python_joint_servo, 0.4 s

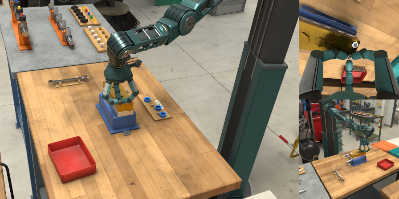R joints -39 59 33 -28 -111 -67, 519 315 117, -8 11 -99, -14 98 12, 14, tips 0 -15 136, 13 8 136, -14 8 136. Torso joints 771. Base. Camera 582 1321 807, -14 -82 -55, -99 10 9
arm.servo_j([-0.676, 1.030, 0.578, -0.497, -1.932, -1.168])
arm.gripper.move(0.014)
arm.move_thumb(0.000, -0.015, 0.136)
arm.move_index(0.013, 0.008, 0.136)
arm.move_middle(-0.014, 0.008, 0.136)
torso.move(0.771)
base.move(0.000, 0.000, 0.000)

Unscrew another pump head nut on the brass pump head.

arm.servo_j([-0.675, 1.037, 0.555, -0.488, -1.926, -1.149])
arm.gripper.move(0.012)
arm.move_thumb(0.000, -0.013, 0.136)
arm.move_index(0.011, 0.007, 0.137)
arm.move_middle(-0.012, 0.007, 0.136)
